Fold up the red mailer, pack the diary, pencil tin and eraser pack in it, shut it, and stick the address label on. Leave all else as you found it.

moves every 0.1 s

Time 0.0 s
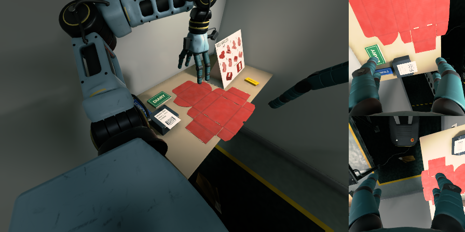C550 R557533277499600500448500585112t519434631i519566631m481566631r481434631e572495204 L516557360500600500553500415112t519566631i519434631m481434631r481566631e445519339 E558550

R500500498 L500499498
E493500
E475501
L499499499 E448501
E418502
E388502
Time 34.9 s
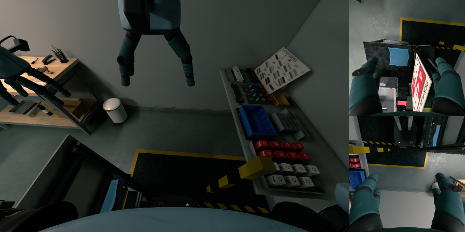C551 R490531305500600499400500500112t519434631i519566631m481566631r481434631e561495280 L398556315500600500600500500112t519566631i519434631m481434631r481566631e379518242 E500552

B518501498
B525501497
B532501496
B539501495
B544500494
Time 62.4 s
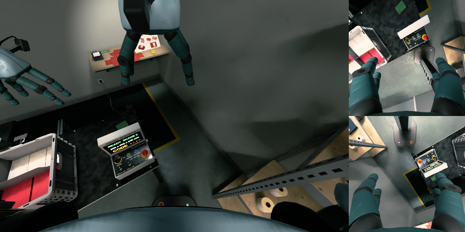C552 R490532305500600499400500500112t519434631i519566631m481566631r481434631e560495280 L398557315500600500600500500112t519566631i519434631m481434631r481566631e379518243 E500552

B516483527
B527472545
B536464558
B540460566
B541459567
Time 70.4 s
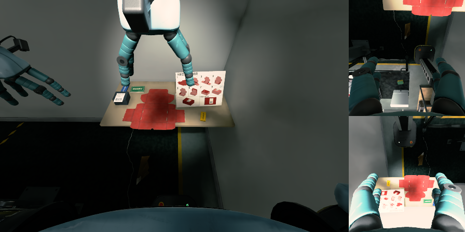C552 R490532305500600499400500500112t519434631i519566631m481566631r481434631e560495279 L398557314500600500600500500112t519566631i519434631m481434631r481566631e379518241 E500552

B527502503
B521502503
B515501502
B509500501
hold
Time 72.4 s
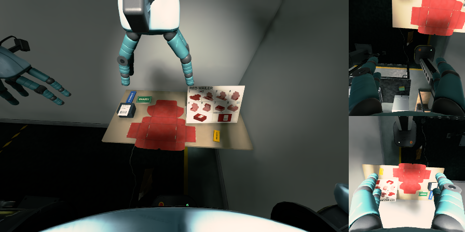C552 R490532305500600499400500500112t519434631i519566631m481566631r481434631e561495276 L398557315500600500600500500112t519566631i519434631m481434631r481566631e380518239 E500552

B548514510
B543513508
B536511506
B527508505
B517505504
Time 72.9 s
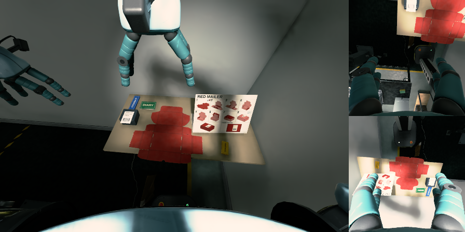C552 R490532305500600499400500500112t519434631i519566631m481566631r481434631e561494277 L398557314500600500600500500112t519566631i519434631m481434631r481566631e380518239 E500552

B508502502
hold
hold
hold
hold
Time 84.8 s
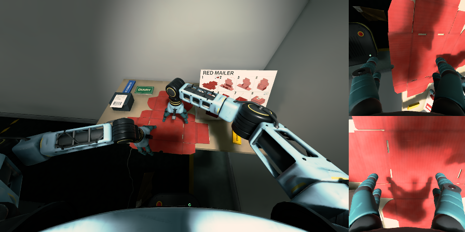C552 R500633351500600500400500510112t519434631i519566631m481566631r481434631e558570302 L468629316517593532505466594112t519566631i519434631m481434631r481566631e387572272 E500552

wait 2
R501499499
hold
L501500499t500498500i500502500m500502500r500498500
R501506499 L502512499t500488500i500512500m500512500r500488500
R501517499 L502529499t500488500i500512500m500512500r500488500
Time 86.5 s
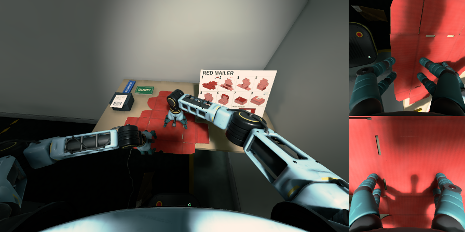C552 R500648352500600500400500510112t519434631i519566631m481566631r481434631e554576300 L468638316516593533504466594052t519535631i519467631m481467631r481533631e388576272 E500552

hold
hold
hold
R501505499 L500510497t500501500
R501506499 L499522495
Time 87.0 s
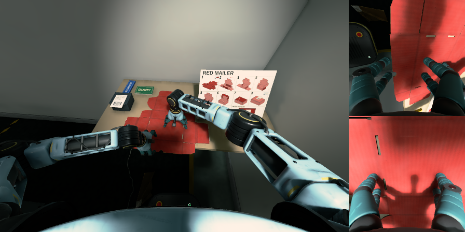C552 R500648352500600500400500510112t519433631i519566631m481566631r481434631e554576300 L468639316516593533504466594065t519541631i519460631m481460631r481540631e388576272 E500552

R501507499 L499532494
L500534497
R501508499 L501526504
Rt500502501 L501515510
Rr500501501 L502506514
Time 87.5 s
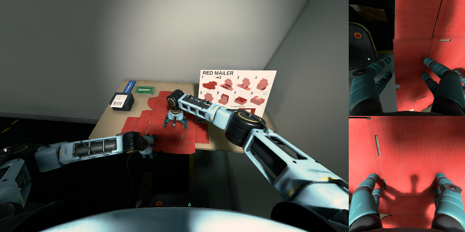C551 R500648352500600501400500510112t519433631i519566631m481566631r481433631e554576300 L468650317516593533504466594065t519541631i519460631m481460631r481540631e390580272 E500552

L502499515
Rr500502501 L502488513499501500500
L502477511498501500500
L502469512497501500500
R501507499499501500500t500503501 L502467516496500500500
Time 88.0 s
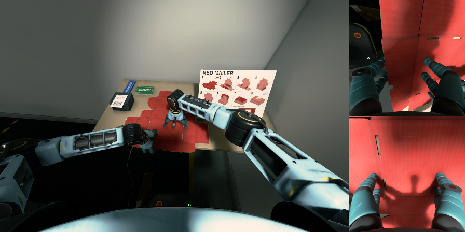C551 R500648352500600501400500510112t519433631i519566631m481566631r481433631e553576300 L469644321516594531505468595068t519541631i519457631m481454631r481540631e391578275 E500552

L503468521495500501500m500505500
L504471527494501501500m500507500
L505477531491501501500i500503500m500508500
Rr500502500 L506483535488501501500m500509500
L506490538486502501500i500504500m500510500
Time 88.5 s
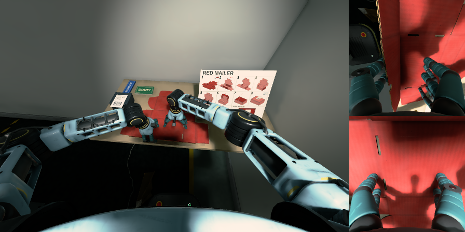C551 R500648352500600500401500511112t519434631i519566631m481566631r481434631e553576300 L469635330515596521507477597068t519541631i519457631m481455631r481540631e395574282 E500552

Ri500499501 L506496539485502501500i500504500m500510500
Rr500502501 L506503538485502501500m500510500
L506509537487501501500i500505500
L505515534490501501500m500509500
L504518530494501501500
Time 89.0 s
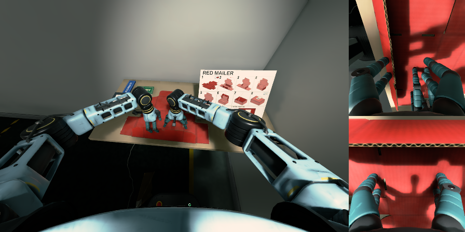C552 R500648352500600500401500511112t519434631i519567631m481567631r481434631e553576300 L471637345514599500510499600068t519541631i519457631m481460631r481541631e408574291 E500552

L503514521i500506500m500507500
Ri500498501m500499501
R501508498500499500500 L501504506i500509500m500506500
Rt500502501
Rr500502501 Li500512501
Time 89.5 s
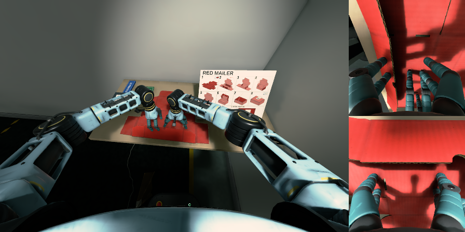C551 R500648353500600500401500511112t519434631i519567631m481567631r481434631e553576300 L472639349514599498510501599072t519541631i519453630m481458631r481540631e414575295 E500552

Ri500497500 Li500514501
Li500515501
Rm500498500 Li500516500
Ri500497501 Li500517500m500509500
Li500518500
Li500519500m500510500
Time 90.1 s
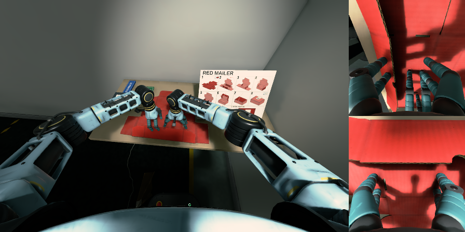C551 R500648353500600501401500511112t519434631i519567630m481566631r481434631e553576300 L472639349514599497510501599072t519541631i519453631m481458631r481540631e414575295 E500552

Li500520500
Ri500497502m500498501 Li500521500m500510501
Li500522499
Li500522499
Ri500496502 Li500523499m500509500
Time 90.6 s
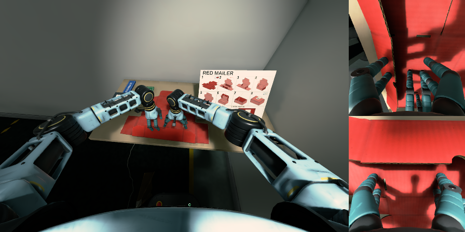C551 R500648353500600501401500511112t519434631i519567631m481566631r481434631e553576300 L472639349514599497510501599069t519541631i519456631m481459632r481540631e414575295 E500552

hold
Rm500498501 Li500523498
Li500523498
Li500524498
Rm500498501
Lm500506500
hold
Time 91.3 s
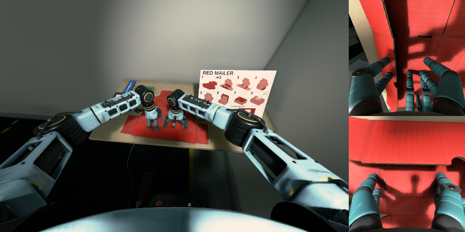C551 R500648353500600500401500511112t519434631i519567631m481566631r481434631e553576300 L472639349513599497510501599067t519541631i519458631m481461631r481540631e414575295 E500552

Ri500495501 L501501500m500505500
Rm500498501 L500489489505499499500i500523498m500504499
L498475476508499499500
Rr500503502 L497463463512498498500m500502499e456486480
Ri500495502 L495459457514498498500i500511498m500496500
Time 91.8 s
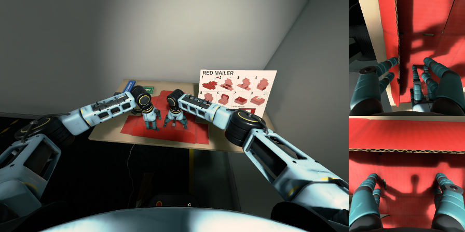C552 R500648352500600500401500511112t519434631i519566630m481566631r481433631e553576299 L471632342514599507508492599049t519541631i519476630m481465631r481541631e406573291 E500552

Rr500504502 L496469465512499499500i500503499m500495500
L498482479i500497500m500495500
L500493491502500500500i500486501
Li500483501
Li500486501
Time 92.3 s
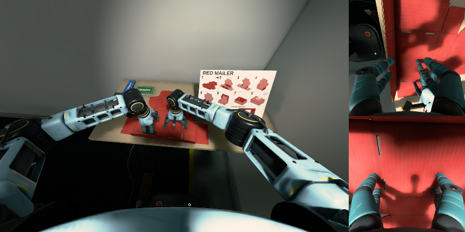C552 R500648352500600500401500511112t519434631i519566631m481566631r481433631e553576300 L470626335515598515507484598060t519541631i519465631m481459631r481541631e398570286 E500552

Rt500503501i500495503r500505501 Li500491500
hold
Li500498500
L500501500
hold
hold
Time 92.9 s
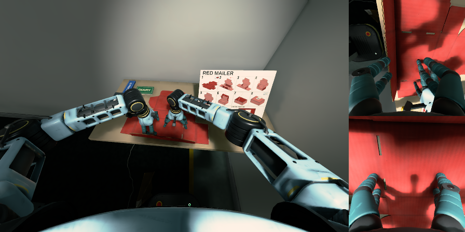C552 R500648352500600500401500511112t519434631i519567631m481566631r481434631e553576300 L470626335515598515508484598066t519541631i519459631m481459631r481541631e398570286 E500552

L489499500499490500500t500511500i500488500m500488500r500512500
Ri500494502 L477497501498478501500t500517500i500483500m500483500r500518500
L463495502497466502500m500485500r500515500
Rr500505502 L456494503496458502500
Ri500494501 L454495508495454502500
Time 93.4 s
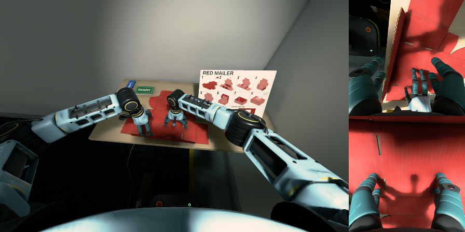C552 R500648352500600500401500511112t519434631i519566631m481566631r481434631e553576300 L461625335509598516478486597098t519557631i519444631m481443631r481557632e393569282 E500552

L458498515494452502500
L465503526493451501500
L473508536492451500500
Rt499503502 L479511544492451499500
L483514549493452499500
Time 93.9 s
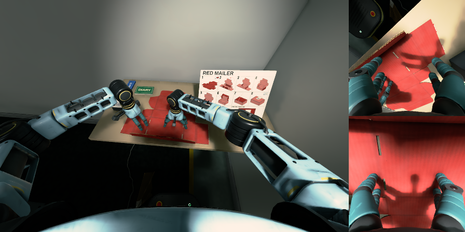C552 R500648352500600500401500511112t519434631i519566631m481566631r481433631e553576300 L446626346501600509423495563099t519558631i519443631m481442631r481557631e395570284 E500552

Ri500495503 L485520549493453499500
Rr500506502 L487529546494457499500
L491542533496469499500
L495552520498481500500
Rt500503501i500494502 L498547509
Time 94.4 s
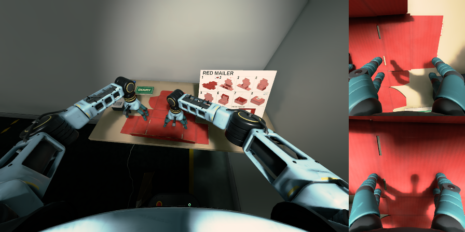C552 R500648352500600500401500511112t518434632i519566631m481566631r481434631e553576299 L441636361500600499402500518099t519558631i519442631m481442631r481558631e410574292 E500552

L500536503
L501524501
R501508497r500505503 L501518498502500500500
R500508493500496500500t500503501 L500512490501498500500e492503495
R499508489500494500500t500503500 L498510480500495500500
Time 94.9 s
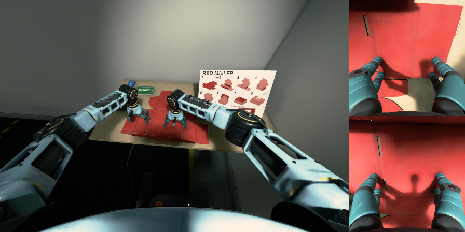C551 R500648352500600500401500510112t518434632i519566631m481566631r481434632e553576300 L441648362500600501401500513100t518559631i519442631m481442631r481558631e412577293 E500552

R498508485499492500500t500503500 L497510471499493500500
R498508483499491500500r500506502 L496510466499492500500
R497508482499490500500 L496510464499492500500i500499501m500500501
R497508482499490500500m500498500r500506501 L497509464499492500500
R497508483499490500500 L497509464499491501500
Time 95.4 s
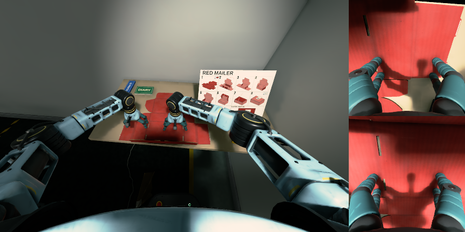C551 R499648347500600501400500500112t518434630i519566631m481566631r481433631e557577300 L440647351501600501400501502101t518559631i519442631m481442631r481559631e402578286 E500552

R497507483499490500500 L497510464499491501500t501499501
R497507483499490499500i500495501r500507502 L496510464499491500500t501498501
R497507483499490499500t501503502 L496510464499492500500t501497501i500501501r500498500
R497507484499491499500 L497510467499493500500t501497501
R498507486499492500500m500499501r500507503 L497510471499494500500i500502501
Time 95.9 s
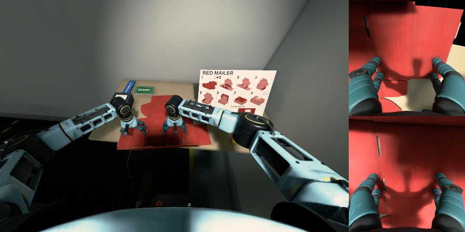C552 R498648342500600501401500489112t519434631i519565631m481565631r481433630e560578299 L439647339500600501400500491103t518559631i519440631m481441631r481558631e393578278 E500552

R498507489499494500500t500504502i500496502 L498510476499495500500t501497501i500503501m500502500
R499507491499495500500 L498510480499496500500
R499507493 Li500504501m500503500r500499501
L499507491499498500500
Rm500499501 L498490496499492500500i500505502
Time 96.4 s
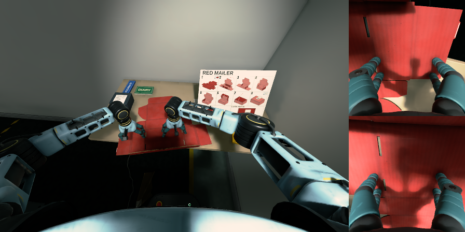C552 R498648339500600500402500483112t518434631i519566631m481566631r481434631e561578299 L438647332500600501401500485103t518559631i519440631m481441631r481558631e390577275 E500552

Rt501503501 L496472500499483499500m500503501
R500507497500499500500 L493466507500467499500t501498501i500505501m500503501
Ri500496502 L491469512501453500500t500501500i500501500m500500501r500501500e498491503
L490479515500443500500i500498499m500499500e501494505
L489485517500438500500
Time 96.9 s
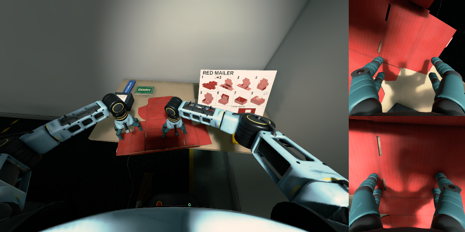C552 R498648339500600500402500482112t519434631i519566631m481566632r481434631e562578298 L436638335500600500418500443097t519557632i519444632m481443632r481558632e389575274 E500552

L489487517500436500500
Rm500500499 L488488517500436500500
Ri500497501 L485493516500436500500
L481498516500436500500
Rr500505502 L477504515500435500500
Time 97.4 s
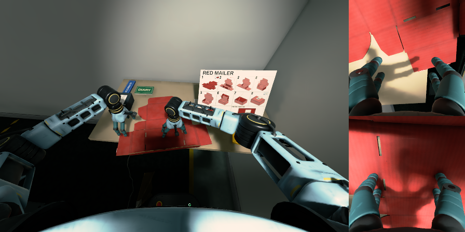C552 R498648338500600500402500482112t519434631i519566631m481566631r481434631e562578298 L430634341500600500491500400099t519557632i519442631m481442631r481558632e391575276 E500552

Rt500503501 L475508515500435500500
L474511514500435501500
Rm500500501 L474512514501437501500
L476510513501443501500e503502502
L479509511501451501500
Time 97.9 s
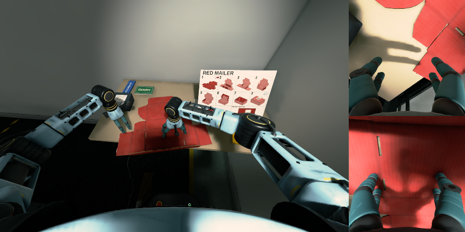C552 R498648338500600500402500482112t519434631i519566631m481566631r481434631e562578298 L420638347500600500571499429099t519557632i519442631m481442631r481558632e392578276 E500552

L483507508501461501500
L488505506501470500500
L492503504500481500500
L496502502
hold
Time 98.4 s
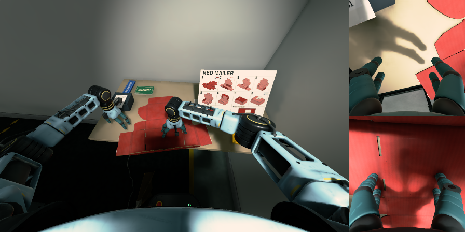C552 R498648338500600500402500482112t519434631i519566631m481566631r481434631e562578298 L415640350500600500593499463099t519557632i519442631m481442631r481558632e393578277 E500552

hold
hold
L503511502
Ri500498501 L505521505501501501500
Rm500500499 L507526506
